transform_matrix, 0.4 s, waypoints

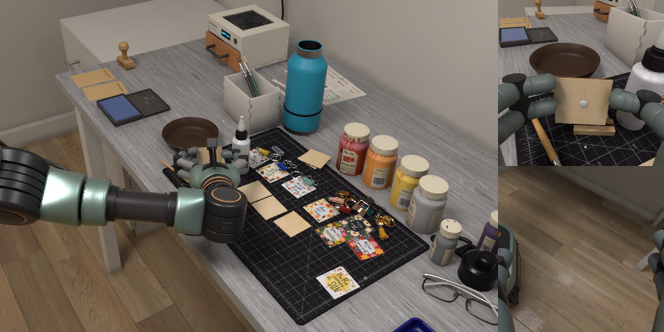R 394 -345 744, 30 83 -46, 95 -21 24, 126, tips 0 -75 146, 12 74 147, -12 74 147. L 400 684 817, -33 92 -21, 94 34 0, 43, tips 0 32 130, 12 -28 131, -12 -28 131. Camera 607 -136 1444, -12 78 -61, 98 18 3
right matrix: -0.101 0.948 0.301 0.394 0.509 -0.210 0.835 -0.345 0.855 0.237 -0.461 0.744; gripper: 0.126; thumb: 0.000 -0.075 0.146; index: 0.012 0.074 0.147; middle: -0.012 0.074 0.147
left matrix: -0.071 0.942 -0.329 0.400 0.196 0.336 0.921 0.684 0.978 0.001 -0.208 0.817; gripper: 0.043; thumb: 0.000 0.032 0.130; index: 0.012 -0.028 0.131; middle: -0.012 -0.028 0.131

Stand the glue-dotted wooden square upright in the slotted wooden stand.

right matrix: -0.101 0.948 0.301 0.394 0.509 -0.211 0.835 -0.345 0.855 0.238 -0.461 0.744
left matrix: -0.067 0.937 -0.342 0.397 0.183 0.349 0.919 0.691 0.981 -0.001 -0.195 0.803; gripper: 0.029; thumb: 0.000 0.026 0.128; index: 0.012 -0.022 0.128; middle: -0.012 -0.023 0.130
